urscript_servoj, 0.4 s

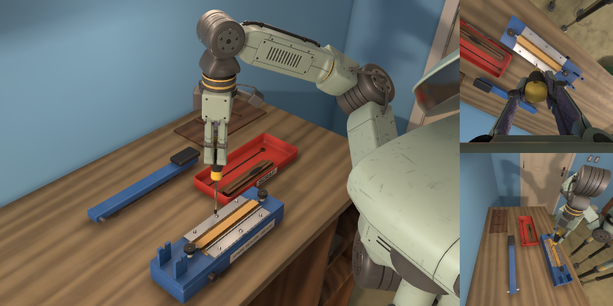R joints 38 113 -57 106 123 -112 30, 577 142 250, 0 0 -100, -79 61 0, 31. Torso joints 607. Base. Camera -89 557 793, 68 -46 -57, -53 -84 4
servoj([0.6600, 1.9654, -0.9907, 1.8497, 2.1524, -1.9602, 0.5161])
rq_move(189)
set_torso([0.607])
set_base([0.000, 0.000, 0.0000])

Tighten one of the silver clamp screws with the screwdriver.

servoj([0.6469, 1.9525, -0.9838, 1.8523, 2.1457, -1.9705, -0.2940])
rq_move(209)
